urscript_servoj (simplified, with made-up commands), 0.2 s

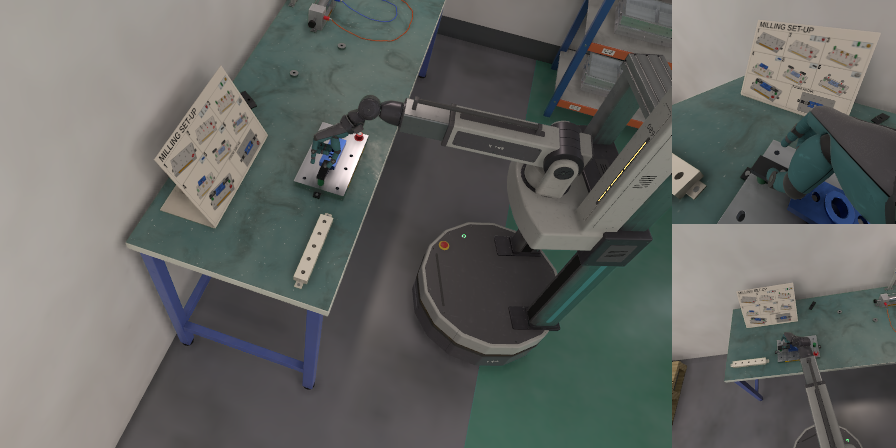R joints 12 92 118 32 -52 1, 774 -39 100, 15 51 -85, 97 -23 4, 19, tips 15 21 122, 15 74 123, 6 36 86, -8 31 77, -18 32 69. Torso joints 590. Base. Camera 833 1075 1415, -7 -55 -83, -100 1 7
servoj([0.2169, 1.6010, 0.118, 0.5552, -0.9140, 0.0097])
rq_move(203)
set_thumb([0.015, 0.021, 0.122])
set_index([0.015, 0.074, 0.123])
set_middle([0.006, 0.036, 0.086])
set_ring([-0.008, 0.031, 0.077])
set_little([-0.018, 0.032, 0.069])
set_torso([0.590])
set_base([0.000, 0.000, 0.0000])

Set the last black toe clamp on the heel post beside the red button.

servoj([0.1795, 1.6506, 0.170, 0.4389, -1.0152, -0.0905])
rq_move(204)
set_thumb([0.016, 0.021, 0.122])
set_little([-0.018, 0.033, 0.070])
set_base([0.000, 0.000, -0.0001])
